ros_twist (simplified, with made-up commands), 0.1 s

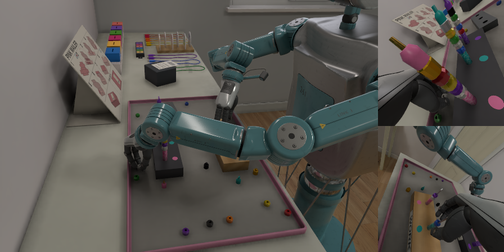R 434 -2 90, 1 0 -100, 64 76 1, 27, tips 15 26 125, 24 68 125, 6 68 125. L 703 69 21, 0 0 -100, -64 77 0, 8, tips 15 -35 124, 23 -59 125, 6 -59 125. Base. Camera 686 693 547, -17 -83 -54, -98 18 3

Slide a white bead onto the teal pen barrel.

right_twist: {linear: {x: 0.000, y: 0.000, z: 0.000}, angular: {x: 0.00, y: 0.00, z: 0.00}}
right_gripper: {position: 0.027}
right_thumb: {thumb_x: 0.000, thumb_y: 0.000, thumb_z: 0.000}
right_index: {index_x: 0.000, index_y: 0.000, index_z: 0.000}
right_middle: {middle_x: 0.000, middle_y: 0.000, middle_z: 0.000}
left_twist: {linear: {x: 0.000, y: 0.000, z: 0.000}, angular: {x: 0.00, y: 0.00, z: 0.00}}
left_gripper: {position: 0.000}
left_thumb: {thumb_x: -0.005, thumb_y: -0.015, thumb_z: -0.004}
left_index: {index_x: 0.000, index_y: 0.000, index_z: 0.000}
left_middle: {middle_x: 0.000, middle_y: 0.000, middle_z: 0.000}
cmd_vel: {linear: {x: 0.000, y: 0.000}, angular: {z: 0.00}}
